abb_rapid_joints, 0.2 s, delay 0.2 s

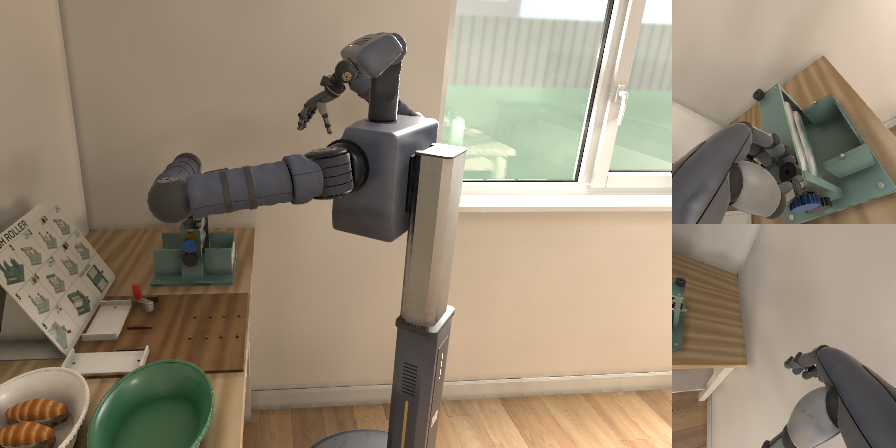R joints 80 74 -42 120 -100 98 -139, 455 -336 417, 0 0 -100, 100 0 0, 96, tips 15 -12 123, 21 106 124, 4 106 125, -13 107 122, -28 104 102. L joints 79 51 -84 105 74 -52 12, 557 145 196, 3 0 -100, -71 70 -2, 11, tips 26 -36 122, 25 -67 126, 3 -57 123, -12 -57 122, -28 -60 109. Torso joints 819. Base. Camera -499 1188 731, 46 -82 -34, -86 -50 4
T_ROB_R: MoveAbsJ [79.5,73.5,-42.0,120.4,-99.6,97.6,-139.1], vmax, fine, tool0;
T_ROB_R: g_MoveTo 96.0;
T_ROB_R: Set_thumb [14.9,-12.1,123.1];
T_ROB_R: Set_index [21.1,105.7,124.2];
T_ROB_R: Set_middle [3.9,106.3,125.3];
T_ROB_R: Set_ring [-12.5,106.7,121.6];
T_ROB_R: Set_little [-28.1,104.4,102.2];
T_ROB_L: MoveAbsJ [78.7,50.7,-84.1,105.3,73.6,-51.9,12.3], vmax, fine, tool0;
T_ROB_L: g_MoveTo 10.6;
T_ROB_L: Set_thumb [26.5,-36.4,122.4];
T_ROB_L: Set_index [25.1,-67.0,126.3];
T_ROB_L: Set_middle [3.3,-56.9,123.4];
T_ROB_L: Set_ring [-12.4,-57.1,121.8];
T_ROB_L: Set_little [-27.5,-59.7,109.4];
Set_torso [818.5];
Set_base [0.0,0.0,0.0];

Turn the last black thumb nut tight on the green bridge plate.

T_ROB_R: MoveAbsJ [79.4,73.8,-42.0,120.3,-99.5,97.3,-139.3], vmax, fine, tool0;
T_ROB_R: Set_thumb [14.9,-12.0,123.1];
T_ROB_L: MoveAbsJ [79.3,49.1,-84.0,103.9,75.4,-53.3,11.7], vmax, fine, tool0;
T_ROB_L: g_MoveTo 11.0;
T_ROB_L: Set_thumb [26.7,-35.2,122.5];
T_ROB_L: Set_index [25.1,-68.3,126.3];
T_ROB_L: Set_middle [3.3,-58.9,123.4];
T_ROB_L: Set_ring [-12.4,-59.1,121.8];
T_ROB_L: Set_little [-27.5,-61.7,109.4];
